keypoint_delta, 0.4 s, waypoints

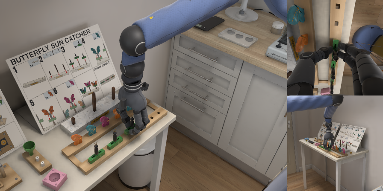R 0 788 790, 2 100 -2, 75 -3 -67, 11, tips 0 -18 176, 15 16 177, -15 16 178. Base. Camera 844, 4 63 78, 100 -6 0

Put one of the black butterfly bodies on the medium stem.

R481458542509499493493499507t500511496i500493498m500492498
